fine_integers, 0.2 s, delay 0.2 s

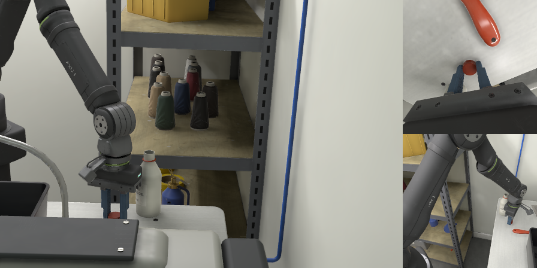R 591 29 16, 0 0 -100, -89 -46 0, 29. Camera 1515 -705 638, -64 69 -34, 73 69 5
59123,2904,1586,-26858,16283,-2,2900

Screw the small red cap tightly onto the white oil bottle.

59218,3107,4667,-26929,16166,-2,108
